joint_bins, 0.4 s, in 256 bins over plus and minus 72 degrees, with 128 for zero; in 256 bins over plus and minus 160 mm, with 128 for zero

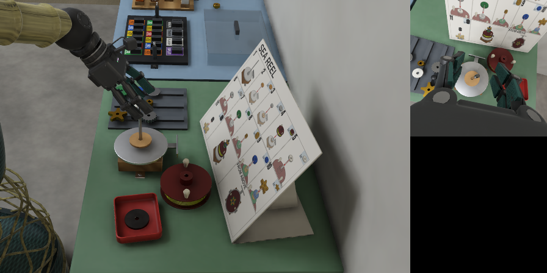R joints 155 19 56 124 -79 -47 81, 600 82 186, 59 17 -79, 28 -96 0, 66. Torso joints 417. Camera 926 -758 881, -15 73 -67, 97 25 6

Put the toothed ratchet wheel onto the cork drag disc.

129 124 136 119 138 121 122 144 128
